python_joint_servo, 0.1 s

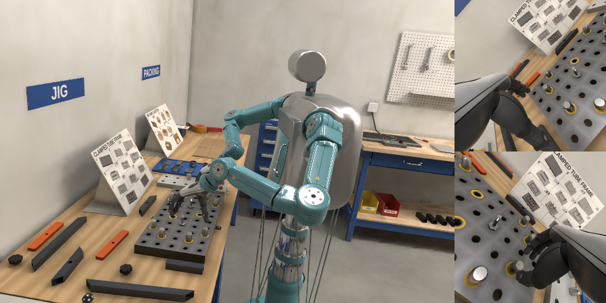R joints 67 30 -103 116 22 -88 106, 402 -101 88, 0 -1 -100, 99 -17 1, 34, tips 15 23 124, 24 71 125, 7 71 125. L joints 24 56 -26 113 51 -65 16, 462 301 168, 0 0 -100, -94 34 0, 96, tips 15 12 123, 21 -106 124, 4 -106 125. Torso joints 430. Base. Camera 442 1331 733, -8 -95 -30, -99 5 10
right.servo_j([1.173, 0.521, -1.801, 2.028, 0.378, -1.540, 1.858])
right.gripper.move(0.034)
right.move_thumb(0.015, 0.023, 0.124)
right.move_index(0.024, 0.071, 0.125)
right.move_middle(0.007, 0.071, 0.125)
left.servo_j([0.420, 0.984, -0.456, 1.977, 0.891, -1.132, 0.273])
left.gripper.move(0.096)
left.move_thumb(0.015, 0.012, 0.123)
left.move_index(0.021, -0.106, 0.124)
left.move_middle(0.004, -0.106, 0.125)
torso.move(0.430)
base.move(0.000, 0.000, 0.000)

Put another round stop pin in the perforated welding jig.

right.servo_j([1.206, 0.632, -1.780, 2.068, 0.406, -1.485, 1.798])
left.servo_j([0.420, 0.983, -0.457, 1.977, 0.890, -1.133, 0.273])
